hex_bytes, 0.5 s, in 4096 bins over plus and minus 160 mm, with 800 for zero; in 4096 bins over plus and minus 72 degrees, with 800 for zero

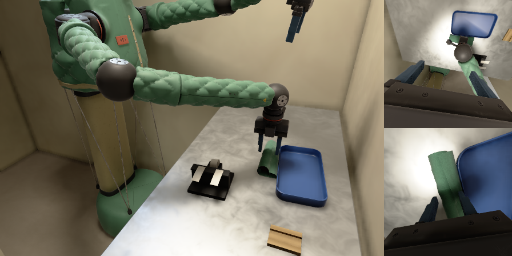R 263 526 801, 0 100 0, 92 0 -40, 50. L 311 127 842, -12 98 15, -46 8 -88, 110. Base. Camera 579, -2 47 88, 100 4 0

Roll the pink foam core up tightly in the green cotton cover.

8007FC84B7F67F97FF939800800800800800800000800800800
